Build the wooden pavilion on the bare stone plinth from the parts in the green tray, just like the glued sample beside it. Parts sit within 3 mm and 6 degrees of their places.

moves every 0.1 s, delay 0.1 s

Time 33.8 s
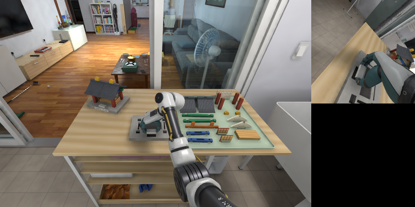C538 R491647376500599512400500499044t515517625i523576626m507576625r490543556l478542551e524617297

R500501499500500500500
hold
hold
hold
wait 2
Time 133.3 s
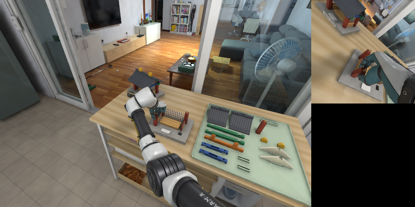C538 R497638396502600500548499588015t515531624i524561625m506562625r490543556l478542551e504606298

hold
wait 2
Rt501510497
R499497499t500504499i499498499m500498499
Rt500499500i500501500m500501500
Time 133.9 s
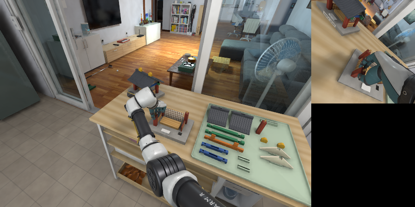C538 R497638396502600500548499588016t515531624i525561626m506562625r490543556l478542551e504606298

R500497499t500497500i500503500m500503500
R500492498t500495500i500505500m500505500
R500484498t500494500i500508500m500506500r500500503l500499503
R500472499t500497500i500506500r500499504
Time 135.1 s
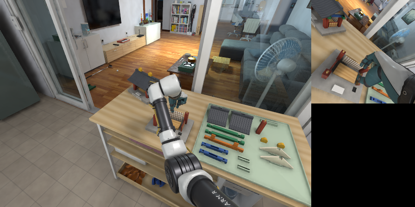C538 R524623394502600500547499588029t515525624i523569626m506569625r490541565l478540558e517610301

R553498494500500500500t500499500
R553498494
R553499495l501499501
R553499495
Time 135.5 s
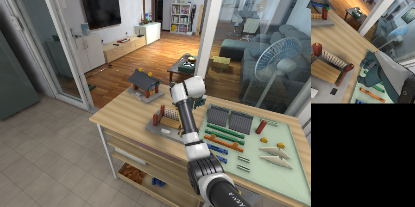C538 R550623392502600500547499588030t515524624i523569626m506569625r490540566l478540559e539615301

R553498495500499500500i500501500m500501500
R553498494
R553498494500500501500
R553498495
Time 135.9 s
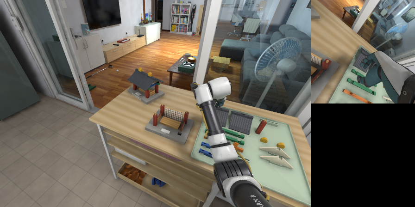C538 R573623390501600500546500589031t515524624i523570626m506570626r490540566l479539560e560613298

R553498495
R553499495
R553499494500499500500
R553498494
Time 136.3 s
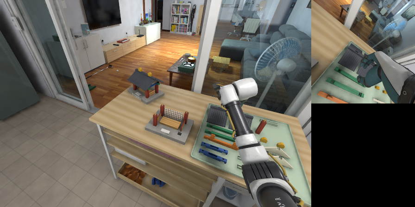C538 R596623388500600500546500589031t515524624i523570626m506570626r490540566l479539560e577607293

R553498494
R552499495
R553498495
R553497495501500500500
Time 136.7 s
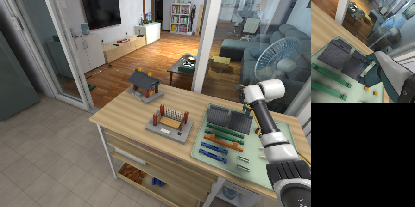C538 R616624387500600499545500589031t515524624i523570626m506570626r490540566l479539560e586601291

R552499494t500499501m500501500
R547504495t500499501
R538509496t500499500
R521512497
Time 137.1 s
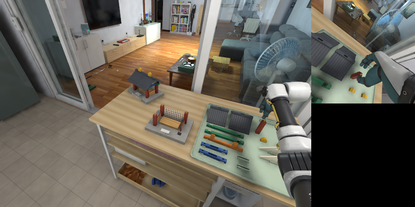C538 R639626385499600500545500589033t515523625i523570626m506571626r490540566l479539560e590591294

R506512497
R499507498
hold
R498498498
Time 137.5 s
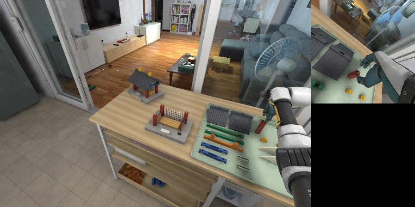C538 R641630385500600500545500589033t515523624i523570626m506571626r490540566l479539560e589591294

hold
R499498497500499500500
hold
hold
R498498498
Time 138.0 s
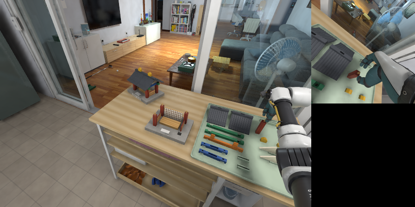C538 R641630385500600500544500590033t515523624i523570626m506571626r490540566l479539560e589591294

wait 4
R498497497
R497497497
hold
hold
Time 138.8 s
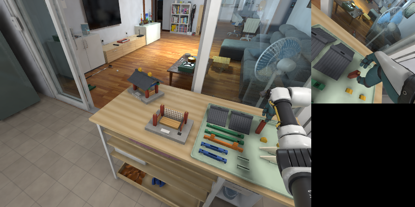C538 R641630385500600500544500590033t515523624i523570626m506571626r490540566l479539560e590591294

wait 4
R499502497t500501500m500499500
R499508497i500498500
R499514497t500505499i500496499m500497499l500500499
R499516498t500503500i500498500m500497500l500501500
